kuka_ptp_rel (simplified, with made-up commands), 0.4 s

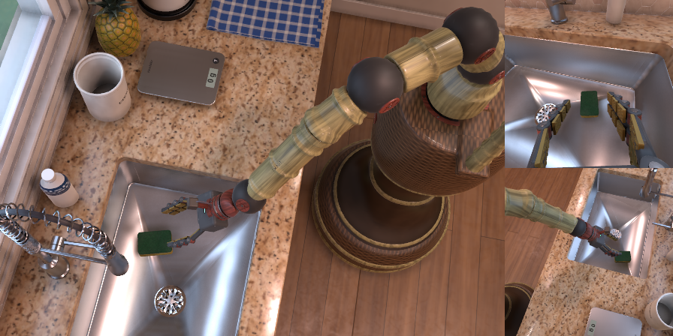R joints -40 35 47 63 -116 17 -46, 700 463 870, 67 21 -72, 29 -96 0, 78. Torso joints 287. Camera 493 864 2450, 2 -36 -93, -98 -18 5

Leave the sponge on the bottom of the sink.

PTP_REL {A1 -1.34, A2 -9.53, A3 -1.86, A4 10.57, A5 4.56, A6 0.37, A7 -3.62}
